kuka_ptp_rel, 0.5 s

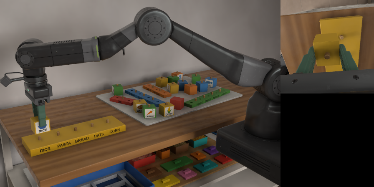R joints -63 73 22 0 85 -27, 454 644 116, 0 0 -100, 100 0 0, 43. Torso joints 531. Base. Camera -518 902 541, 79 -52 -33, -55 -83 1

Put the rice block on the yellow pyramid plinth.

PTP_REL {A1 2.26, A2 5.18, A3 -7.08, A4 -0.01, A5 1.88, A6 -2.26}
GRIP(33.3)
